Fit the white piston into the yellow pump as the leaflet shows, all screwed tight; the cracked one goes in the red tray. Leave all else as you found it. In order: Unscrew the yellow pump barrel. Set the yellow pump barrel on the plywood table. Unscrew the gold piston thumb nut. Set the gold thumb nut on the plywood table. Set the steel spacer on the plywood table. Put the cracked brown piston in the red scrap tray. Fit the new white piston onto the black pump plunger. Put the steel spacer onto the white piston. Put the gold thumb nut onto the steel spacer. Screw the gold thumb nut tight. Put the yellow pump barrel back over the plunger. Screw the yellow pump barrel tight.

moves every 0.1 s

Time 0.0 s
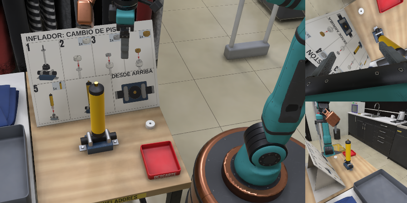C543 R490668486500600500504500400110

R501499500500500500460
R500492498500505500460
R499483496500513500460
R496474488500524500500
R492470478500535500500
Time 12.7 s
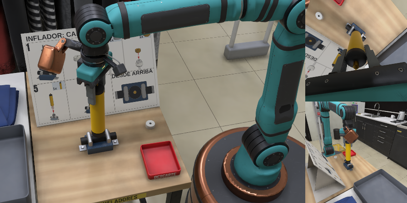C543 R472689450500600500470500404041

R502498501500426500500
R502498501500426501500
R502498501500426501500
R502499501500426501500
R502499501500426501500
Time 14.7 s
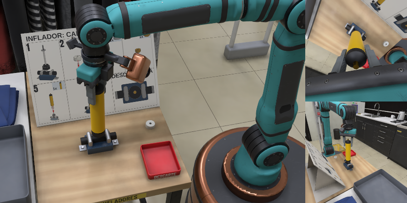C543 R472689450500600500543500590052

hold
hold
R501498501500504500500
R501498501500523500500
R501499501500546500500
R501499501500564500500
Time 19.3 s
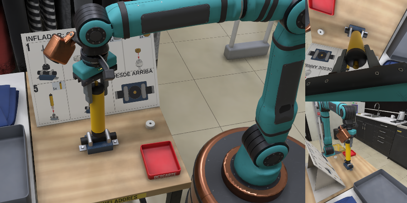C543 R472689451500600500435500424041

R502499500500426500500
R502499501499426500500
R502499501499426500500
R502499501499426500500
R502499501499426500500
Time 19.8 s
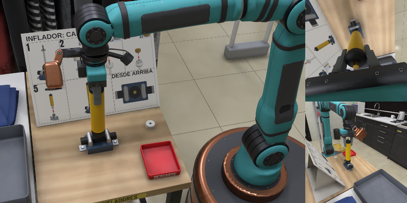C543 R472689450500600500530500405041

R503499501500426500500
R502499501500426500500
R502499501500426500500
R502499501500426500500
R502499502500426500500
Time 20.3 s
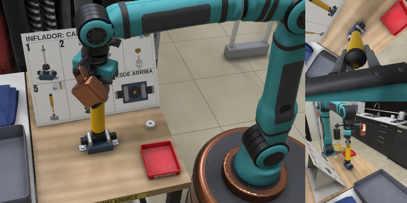C543 R472689450500600500597500476041

R502499502500426500500
R502499502500426500500
R502499502500426500500
R502499502500426500500
R501499502500430500500
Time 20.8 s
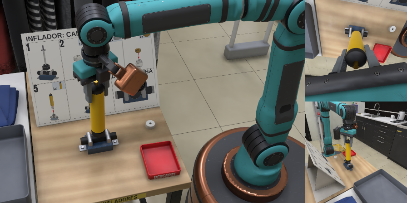C543 R472689450500600500572500570041

R501499502500449500500
R501499501500471500500
hold
hold
R501499501500499500500
hold
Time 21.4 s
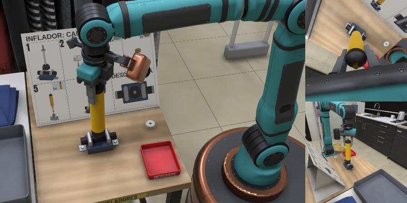C543 R472689450500600500543500590041

hold
R501499502500500500511
hold
hold
hold
R501499500500512500500
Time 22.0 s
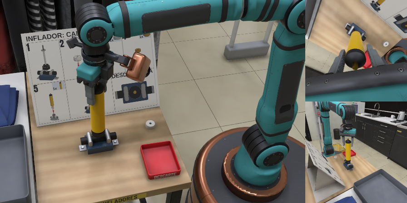C543 R472689451500600500543500590052

R501499500500534500500
R501499500500556500500
R501499500500570500500
R501499500500574500500
R501499501500575500500
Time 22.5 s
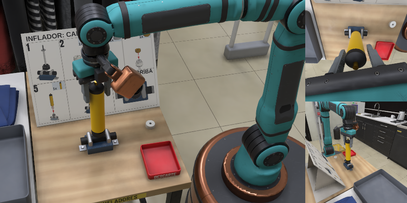C543 R472689450500600500590500543052

R501498501499576500500
R501498501499576500500
R501498501500576501500
R501499500500575500500
R501499500500575500500
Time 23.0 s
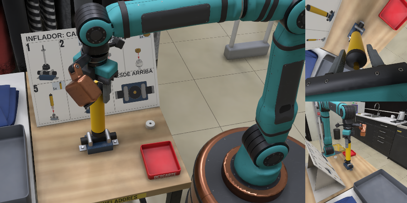C543 R472689451500600500583500444052

R501499500500576501500
R501499501500576501500
R501499501500576501500
R501499500500575500500
R501499500500575500500
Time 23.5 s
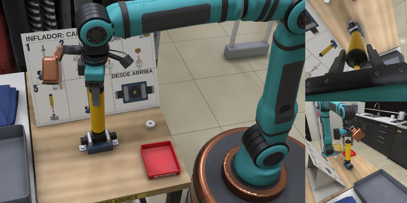C543 R472689451500600500493500400052

R501499500500575500500
R501498501500576500500
R501498501500576500500
R501498501500576500500
R501499500500575500500
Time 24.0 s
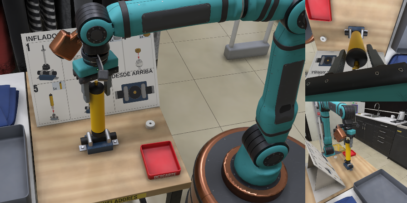C543 R472689451500600499410500456052

R501499500500575499500
R501499500500572499500
R501499500500566499500
R501499501500551500500
R501499501500531500500
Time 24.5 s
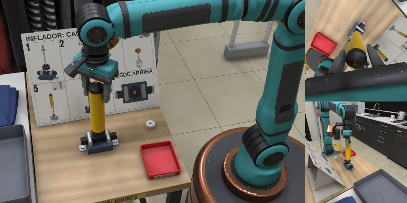C543 R472689450500600500412500547052

hold
hold
R501499500
hold
R501498500500500500460
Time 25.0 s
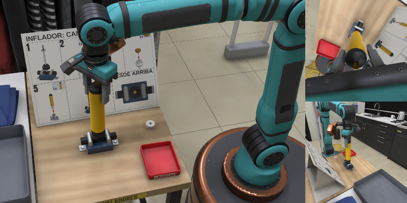C543 R472689451500600500418500558052

R501498500500500500460
R501498501500500500460
R501499501500500500490
R501499501500488500490
R501499500500467500490
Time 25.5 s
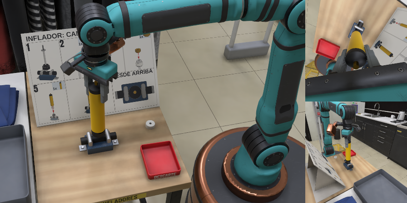C543 R472689451500600500416500554041

R501499500501447500500
R501499500501434500500
R501499500500430500500
R502499500500428500500
R502499501500428501500
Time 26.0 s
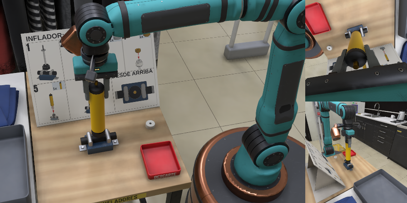C543 R472689451500600500405500468041

R502499501500428501500
R502499501500429501500
R502499500500429501500
R502499500500428501500
R502499501500428501500
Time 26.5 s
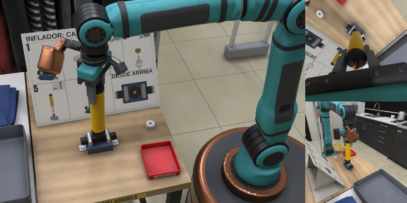C543 R472689450500600500475500403041

R502499501500428501500
R502499501500428501500
R502499501500428501500
R502499501500428501500
R502499501500428500500
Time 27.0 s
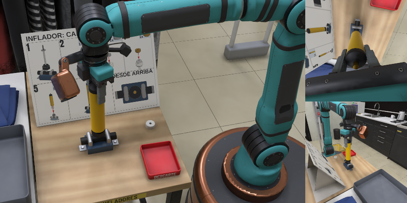C543 R472689450500600500567500426041

R502499501500428500500
R502499501500428500500
R502499502500429500500
R502499502500429500500
R502499502500429500500
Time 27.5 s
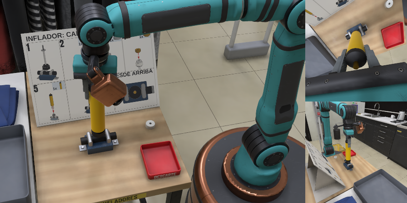C543 R472689450500600500599500515041

R502498502500428500500
R502498502500428500500
R501497502500428500500
R501496501500428500500
R501496501501440500500
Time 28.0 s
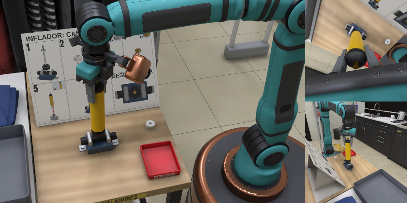C543 R472688451500600499541501591041

R501497500501461500500
hold
hold
hold
R501498501
R501496501
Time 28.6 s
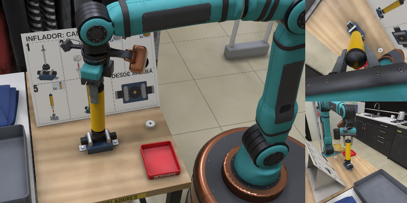C543 R472688450500600500518500598041

R501485501
R501472501
R501456501
R501446501
R501440500
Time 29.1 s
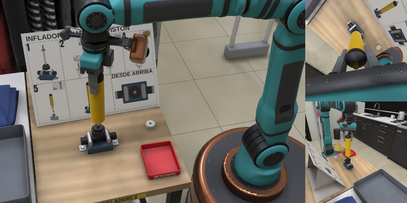C543 R472677451500600500518500598041

R501438500
R501438500500501500500
R498439500500504500500
R487446496500516500500
R473455491500530500500
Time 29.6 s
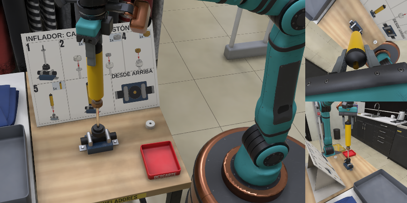C543 R472653450500600500523500597041

R459470486500541500500
R451483484500547500500
R450497484499549500500
R453509485499549500500
R460521487499549501500
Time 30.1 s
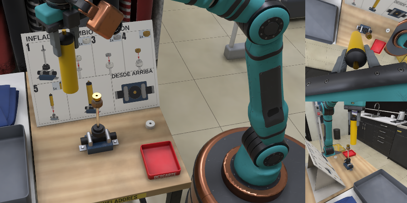C543 R454646444501600500574499567041

R468531489500549501500
R476538492500549501500
R483542494500549501500
R487544496499549501500
R491545498499549501500
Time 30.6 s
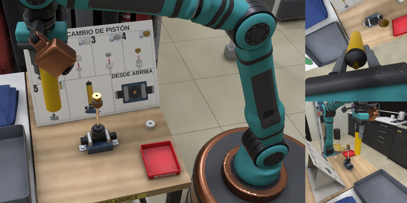C543 R443661441500600500600500505041

R494546499499549500500
R496548500500549500500
R498549500500549500500
R499550500500549500500
R501552500500549501500
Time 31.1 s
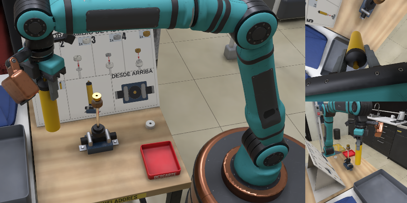C543 R441681440500600500581500441041

R501554501500549501500
R501553501500545501500
R501549501500539500500
R501541501500529500500
R501532501500519500500
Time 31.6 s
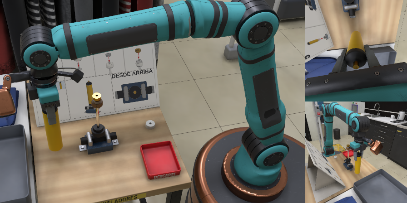C543 R441701440500600500534500406041

R501525501
R501519501
R501513501
hold
hold
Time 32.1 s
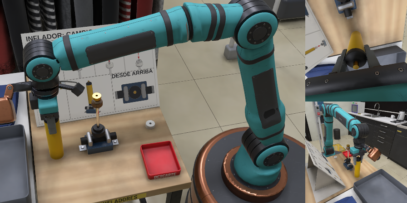C543 R441710440500600500526500404041

hold
R501499500500500500521
hold
hold
hold
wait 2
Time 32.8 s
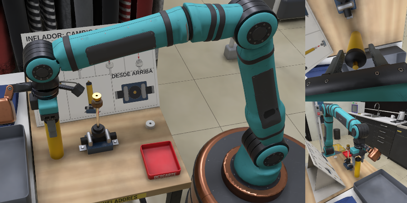C543 R441710440500600500526500404062

R501485501
R501471501
R501453501
R502444501500502501478
R503442502500514500500
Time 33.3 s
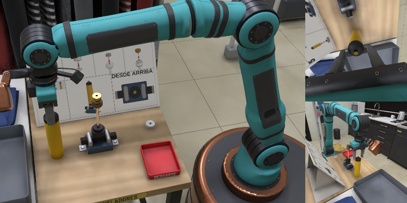C543 R441696440500600500525500403042

R506444503500528500500
R511448504499541500500
R515452506500547500500
R520455507500549500500
R523459508500550500500
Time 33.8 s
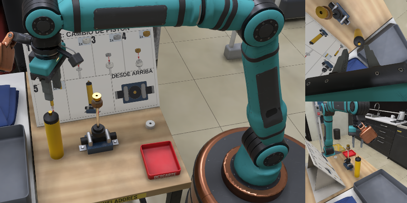C543 R446677442500600500470500405040

R525463509500550500500
R527467510500550500500
R528469510500550500500
R529471510500550500500
R531474511500550500500
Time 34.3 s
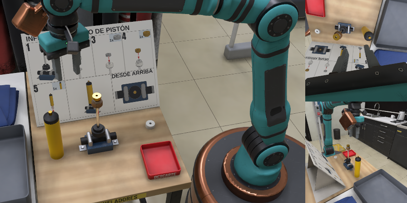C543 R456664445499600500416499446040

R533479512500550499500
R534490512500550499500
R534502512500550499500
R529517510500550500500
R523528508500550500500
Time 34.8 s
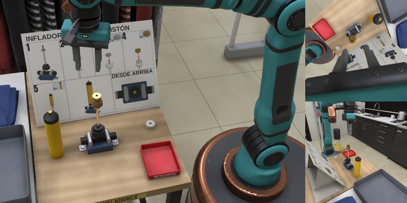C543 R469664449499600500401499512040

R516537505500550500500
R511542504500550499500
R508543503500546499500
R505542502500541499500
R503536501500530500500
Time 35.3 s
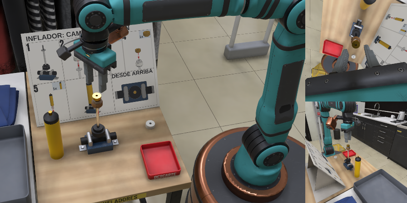C543 R472680451500600500428500569040

R502529500500520500500
R501523500500510500500
R501519501
R501513501
R501507501500500500460
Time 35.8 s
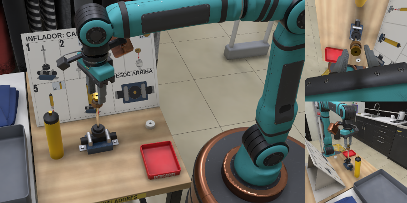C543 R472689451500600500437500578040

hold
R501499500
hold
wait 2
R501499501500479500500
R501499501500457500500
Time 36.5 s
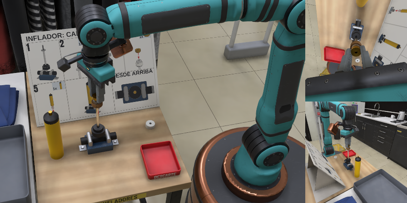C543 R472690451500600500431500572022

R501498501500438500500
R501498501500431501500
R501498500500430501500
R501498500500429501500
R501498500500429501500
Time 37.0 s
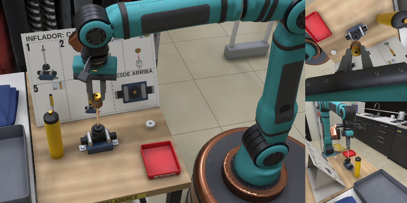C543 R472690451500600500401500486022

R501498500500429501500
R501498500500429501500
R501498501500429501500
R502498501500429500500
R502498501500429500500
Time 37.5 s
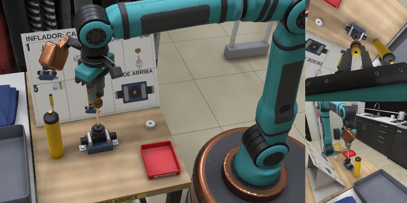C543 R472690450500600500456500410022

R502498501499429500500
R502498501500429500500
R502498501500429500500
R502498501500429500500
R502498501500429500500
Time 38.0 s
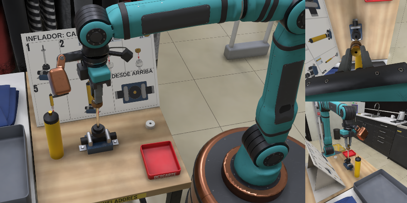C543 R472690450500600500550500413022

R502498501500429500500
R502498501500429500500
R502498502500429500500
R502498502500430500500
R502498502500430500500
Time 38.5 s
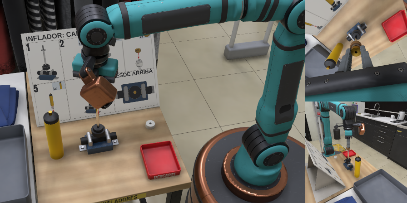C543 R472689450500600500600500493022

R501498502500429500500
R501498502500429500500
R501498502500429500500
R501498502501429500500
R501498502501429500500
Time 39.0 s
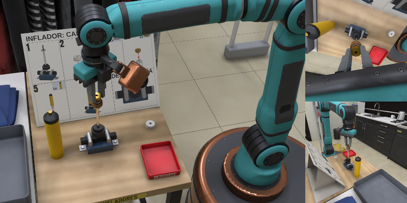C543 R472689450500600500562500579022

R501498502500433501500
R501498501500451501500
R501498501500472501500
hold
hold
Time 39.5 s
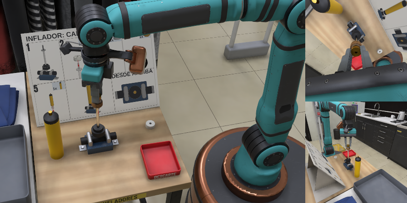C543 R472689450500600500513500599022

hold
hold
R500498501500500500512
hold
hold
R501499501
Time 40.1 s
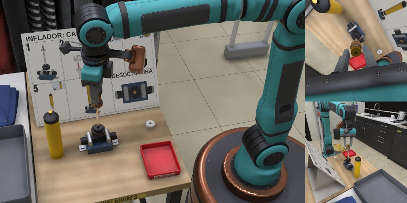C543 R472689451500600500513500599034

R501499501500513501500
R501499501500535500500
R501499500500556500500
R501499500500569500500
R501499500500574500500
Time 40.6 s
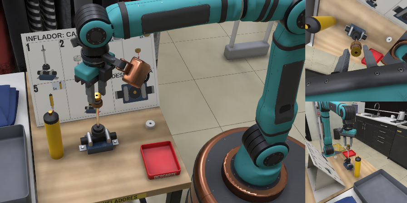C543 R472689450500600500565500576034

R501499501500575500500
R501499501500576500500
R501499501500576500500
R501498501499576500500
R501498500499576501500
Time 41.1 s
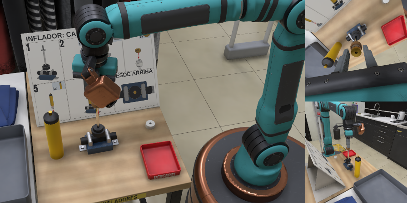C543 R472689451501600500598500482034

R501498500500575501500
R502499500500575500500
R501499500500575500500
R501499501500576500500
R501499501500576501500
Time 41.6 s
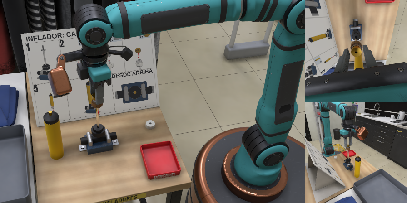C543 R472689451501600500534500406034

R501499501500576501500
R501499500500575501500
R501498500500575500500
R501499500500575500500
R501499501500576500500
